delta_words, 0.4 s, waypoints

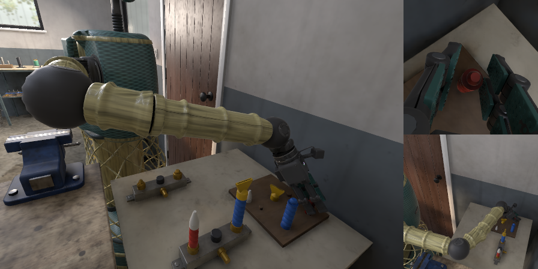R 335 379 412, 58 77 -27, -42 0 -91, 34. Base. Camera 434, 2 41 91, 100 -5 0

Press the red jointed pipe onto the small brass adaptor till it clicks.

R down 5 near 1 tipaway 0 B500500500
